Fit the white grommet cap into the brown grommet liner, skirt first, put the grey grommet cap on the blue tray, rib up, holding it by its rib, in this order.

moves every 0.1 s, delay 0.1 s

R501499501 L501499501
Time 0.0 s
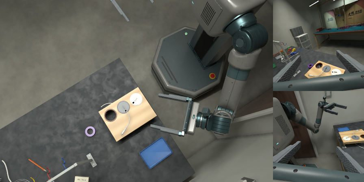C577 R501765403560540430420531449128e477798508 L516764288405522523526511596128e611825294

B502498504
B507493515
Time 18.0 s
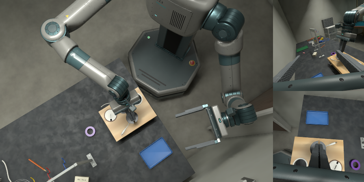C577 R494805282521591463412501452002e414737364 L543764265406522473475511596128e622825317

R543504440499507500500
R542506441499507500500
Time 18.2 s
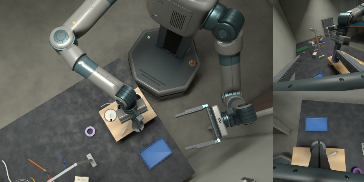C577 R501805272519591463411501455002e423738356 L543764265406522473475511596128e622825317

R540510443498507500500
R537517448498506500500e562513466
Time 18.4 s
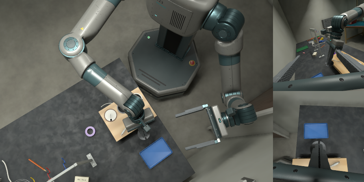C577 R508806262518591462409501458002e433739349 L543764265406522473475511596128e622825317

R533524453498506500500 Le499500500
R528529460498505500500
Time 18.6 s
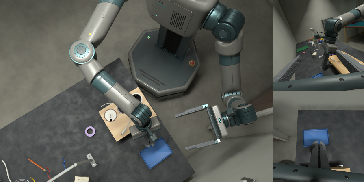C577 R514809254517591462408501461002e442741343 L543764265406522473475511596128e622825317

R523533468499505500500
R516528476
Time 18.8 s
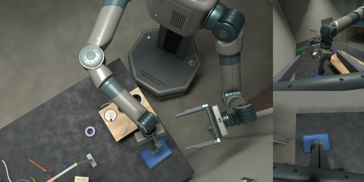C577 R519814247516591461407501464002e452744339 L543764265406522473475511596128e622825318

R511520485499503501500
R506511492
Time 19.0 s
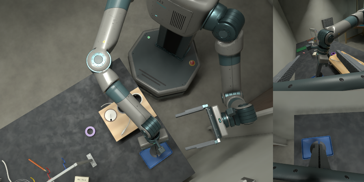C577 R522819243515591461406501466002e458748337 L543764265406522473475511596128e622825317

hold
hold
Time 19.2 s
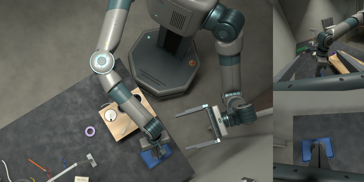C577 R523821242514591460406500467002e462749336 L543764265406522473475511596128e622825317

hold
hold
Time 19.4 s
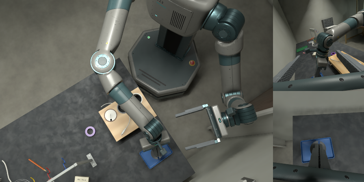C577 R523821242514590460406499467002e462750336 L543764265406522473475511596128e622825317

hold
R500503502
R500508502
R500518501500500499500
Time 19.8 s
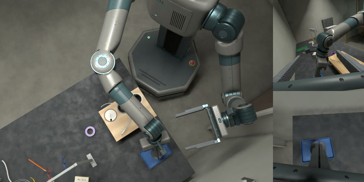C577 R523821242514590460406500467002e462750336 L543764265406522473475511596128e622825317

R500525501
R500529501499500499500
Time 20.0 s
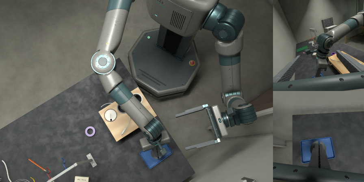C577 R523824242514591460406500467002e462751336 L543764265406522473475511596128e622825317

R501529501
R500524502
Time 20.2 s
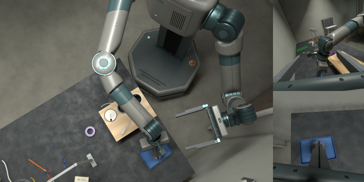C577 R523829241514590460406500467002e463755337 L543764265406522473475511596128e622825317

R500518502
R499511502
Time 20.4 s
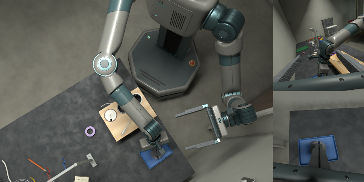C577 R523833241515590459406501467002e464757337 L543764265406522473475511596128e622825317

R499506501
hold
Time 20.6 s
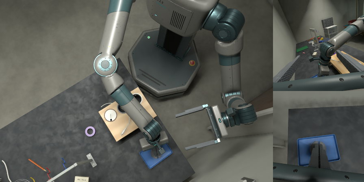C577 R523836242515590459406500467002e464759337 L543764265406522473475511596128e622825317

hold
hold
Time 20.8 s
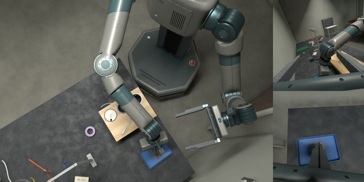C577 R523836242515590459406500467002e464759337 L543763266406522473475511596128e622825317

R500501501500500500520
hold
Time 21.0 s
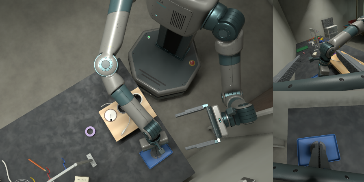C577 R523836242515590459406500467002e464759337 L543764266406522473475511596128e622825317

hold
hold
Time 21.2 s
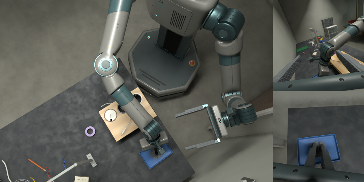C577 R523836241514590459406500467022e465759337 L543764265406522473475511596128e622825317

hold
R499497502
R499493502500500500505
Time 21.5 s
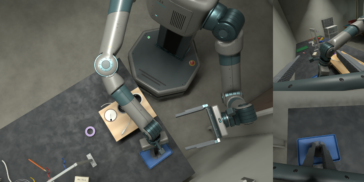C577 R523836241514590459406500467022e464759337 L543764265406522473475511596128e622825317

R499482503
R499470504500500500515
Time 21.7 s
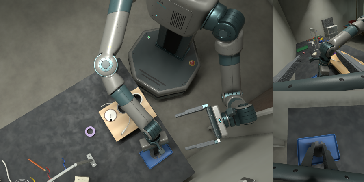C577 R523836242514590459406500467027e464759337 L543764265406522473475511596128e622825317

R498456507
R497448509500500500513
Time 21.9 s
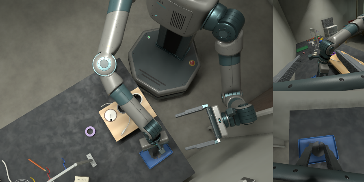C577 R523831242514590459406500467042e463757337 L543764265406522473475511596128e622825317

R497444511
R496446511500500500505
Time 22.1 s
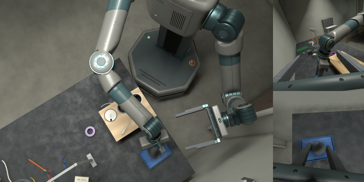C577 R523822243514590459406500467055e461752337 L543764265406522473475511596128e622825317

R497455509e490471502
R498467507 Le499500500
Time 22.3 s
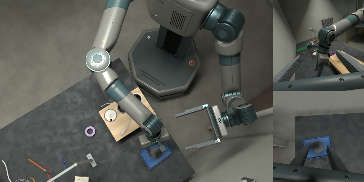C577 R522814245514590459406500467060e458747337 L543764265406522473475511596128e622825317

R499481505
R499490503
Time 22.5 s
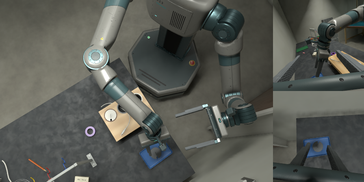C577 R522809246514590459406500467060e456742338 L543764265406522473475511596128e622825317

hold
hold
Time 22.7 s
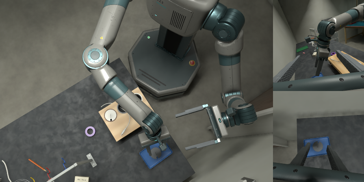C577 R522808246514590459406500467060e456740338 L543764265406522473475511596128e622825317

hold
hold
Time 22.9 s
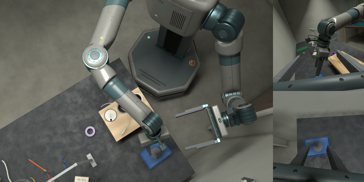C577 R521808246514590459406500467060e456740338 L543764265406522473475511596128e622825317

hold
hold
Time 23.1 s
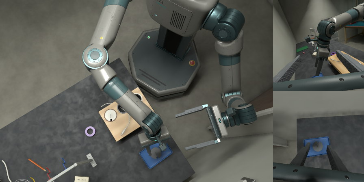C577 R521808246514590459406500467060e456740338 L543764265406522473475511596128e622825317

hold
hold
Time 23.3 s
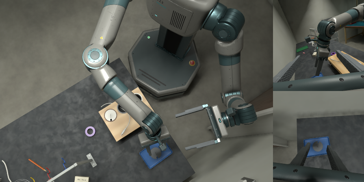C577 R521808246514590459406500467060e456740338 L543764265406522473475511596128e622825317

hold
hold
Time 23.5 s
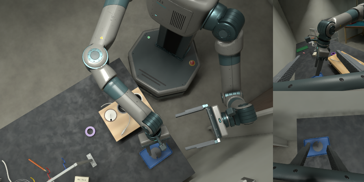C577 R521808246514590459406500467060e456740338 L543764265406522473475511596128e622825317

done
